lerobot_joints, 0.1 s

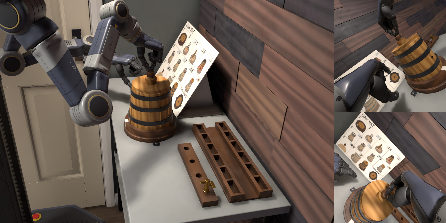R joints 24 37 -62 118 14 -98 35, 441 -42 235, 6 2 -100, 96 26 6, 0, tips 15 39 123, 17 52 124, 6 44 69, -10 40 61, -21 40 55. L joints 24 -22 -9 110 65 -52 -78, 415 109 117, 47 -33 -82, -67 47 -58, 37, tips 15 -11 125, 15 -83 125, 6 -43 74, -10 -40 66, -22 -39 60. Torso joints 709. Base. Camera 236 -1140 703, 21 84 -50, 97 -22 3
{"right_j1.pos": 23.5, "right_j2.pos": 36.7, "right_j3.pos": -61.8, "right_j4.pos": 118.2, "right_j5.pos": 13.5, "right_j6.pos": -97.8, "right_j7.pos": 35.5, "right_grip.pos": 0, "right_thumb_x.pos": 15.0, "right_thumb_y.pos": 38.9, "right_thumb_z.pos": 123.2, "right_index_x.pos": 16.9, "right_index_y.pos": 51.7, "right_index_z.pos": 124.4, "right_middle_x.pos": 6.3, "right_middle_y.pos": 44.1, "right_middle_z.pos": 68.5, "right_ring_x.pos": -9.9, "right_ring_y.pos": 40.3, "right_ring_z.pos": 60.9, "right_little_x.pos": -20.9, "right_little_y.pos": 40.0, "right_little_z.pos": 55.0, "left_j1.pos": 24.2, "left_j2.pos": -22.1, "left_j3.pos": -8.8, "left_j4.pos": 110.1, "left_j5.pos": 65.4, "left_j6.pos": -52.2, "left_j7.pos": -78.1, "left_grip.pos": 38, "left_thumb_x.pos": 14.7, "left_thumb_y.pos": -11.1, "left_thumb_z.pos": 124.6, "left_index_x.pos": 15.0, "left_index_y.pos": -82.6, "left_index_z.pos": 125.4, "left_middle_x.pos": 6.1, "left_middle_y.pos": -43.3, "left_middle_z.pos": 74.4, "left_ring_x.pos": -9.8, "left_ring_y.pos": -40.3, "left_ring_z.pos": 65.9, "left_little_x.pos": -21.6, "left_little_y.pos": -39.3, "left_little_z.pos": 59.6, "t1.pos": 708.5, "forward.pos": 0.0, "left.pos": 0.0, "turn_left.pos": 0.0}

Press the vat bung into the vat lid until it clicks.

{"right_j1.pos": 24.2, "right_j2.pos": 35.7, "right_j3.pos": -62.7, "right_j4.pos": 117.8, "right_j5.pos": 12.3, "right_j6.pos": -96.1, "right_j7.pos": 35.1, "right_grip.pos": 0, "right_thumb_x.pos": 15.1, "right_thumb_y.pos": 38.6, "right_thumb_z.pos": 123.5, "right_index_x.pos": 16.4, "right_index_y.pos": 54.1, "right_index_z.pos": 125.1, "right_middle_x.pos": 6.3, "right_middle_y.pos": 43.5, "right_middle_z.pos": 70.1, "right_ring_x.pos": -9.9, "right_ring_y.pos": 40.8, "right_ring_z.pos": 62.9, "right_little_x.pos": -21.0, "right_little_y.pos": 39.8, "right_little_z.pos": 56.9, "left_j1.pos": 24.2, "left_j2.pos": -22.0, "left_j3.pos": -8.8, "left_j4.pos": 110.0, "left_j5.pos": 65.4, "left_j6.pos": -52.2, "left_j7.pos": -78.0, "left_grip.pos": 39, "left_thumb_x.pos": 14.8, "left_thumb_y.pos": -10.6, "left_thumb_z.pos": 124.6, "left_index_x.pos": 15.0, "left_index_y.pos": -83.1, "left_index_z.pos": 125.4, "left_middle_x.pos": 6.1, "left_middle_y.pos": -43.3, "left_middle_z.pos": 74.7, "left_ring_x.pos": -9.9, "left_ring_y.pos": -40.3, "left_ring_z.pos": 66.0, "left_little_x.pos": -20.5, "left_little_y.pos": -39.3, "left_little_z.pos": 59.7, "t1.pos": 708.5, "forward.pos": 0.0, "left.pos": 0.0, "turn_left.pos": 0.0}
